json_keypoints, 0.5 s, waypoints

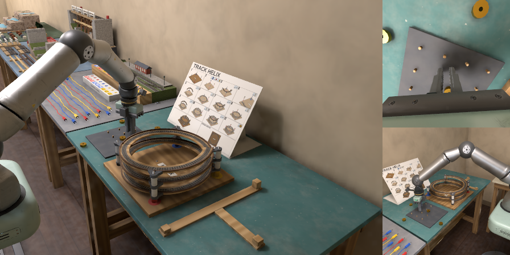R 596 299 32, 0 0 -100, 42 -91 0, 12. Base. Camera 37 -886 691, 53 72 -45, 81 -59 3
{"arm": {"points": [596.7, 299.0, 151.8, 589.4, 313.5, 31.8, 603.1, 284.5, 31.7]}, "base": [0.0, 0.0, 0.000]}

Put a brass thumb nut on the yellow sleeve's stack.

{"arm": {"points": [548.4, 272.3, 191.8, 534.1, 302.2, 71.9, 562.1, 242.4, 71.8]}, "base": [0.0, -0.1, 0.000]}
